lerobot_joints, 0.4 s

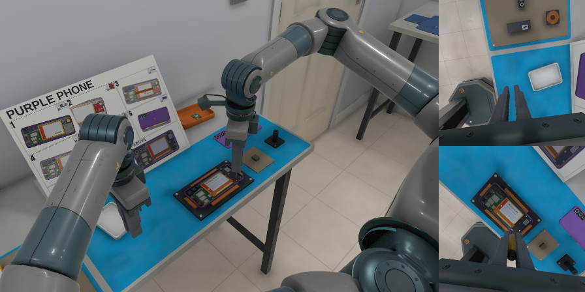R joints 105 10 -92 105 -76 87 -121, 496 60 930, 0 0 -100, 57 -82 0, 14. L joints 101 64 -87 116 -80 100 -39, 514 372 940, 0 0 -100, 100 -2 0, 13. Torso joints 580. Base. Camera 83 537 1545, 53 -53 -66, -70 -71 0
{"right_j1.pos": 104.6, "right_j2.pos": 9.8, "right_j3.pos": -92.1, "right_j4.pos": 104.7, "right_j5.pos": -76.3, "right_j6.pos": 86.7, "right_j7.pos": -120.7, "right_grip.pos": 11, "left_j1.pos": 101.4, "left_j2.pos": 64.4, "left_j3.pos": -87.2, "left_j4.pos": 115.6, "left_j5.pos": -80.1, "left_j6.pos": 99.5, "left_j7.pos": -39.2, "left_grip.pos": 10, "t1.pos": 580.0, "forward.pos": 0.0, "left.pos": 0.0, "turn_left.pos": 0.0}

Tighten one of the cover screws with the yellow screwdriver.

{"right_j1.pos": 104.7, "right_j2.pos": 9.7, "right_j3.pos": -93.6, "right_j4.pos": 104.7, "right_j5.pos": -76.4, "right_j6.pos": 85.5, "right_j7.pos": -106.8, "right_grip.pos": 0, "left_j1.pos": 101.3, "left_j2.pos": 64.3, "left_j3.pos": -87.3, "left_j4.pos": 115.4, "left_j5.pos": -80.2, "left_j6.pos": 99.4, "left_j7.pos": -39.3, "left_grip.pos": 10, "t1.pos": 580.3, "forward.pos": 0.0, "left.pos": -0.1, "turn_left.pos": 0.0}
